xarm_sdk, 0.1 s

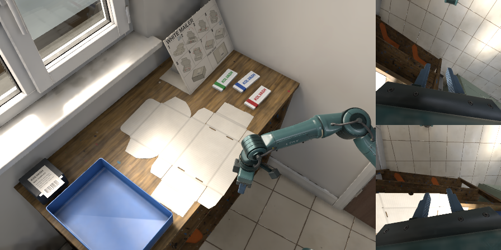R 557 -160 122, -1 10 -99, -11 99 10, 40. L 518 212 121, 2 -10 -100, -10 99 -10, 40. Base. Camera 520 391 1185, 24 -54 -81, -92 -40 0
right.set_servo_cartesian([557.2, -160.2, 122.2, 174.2, 0.2, -173.8])
right.set_gripper_position(312)
left.set_servo_cartesian([517.7, 212.3, 121.2, -174.3, 0.3, -173.9])
left.set_gripper_position(306)
base.move(0.0, 0.0, 0.0)

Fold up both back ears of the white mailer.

right.set_servo_cartesian([557.3, -160.4, 122.3, 174.2, 0.2, -173.9])
left.set_servo_cartesian([517.7, 212.0, 121.4, -174.3, 0.4, -173.9])
base.move(5.9, -1.9, -0.3)
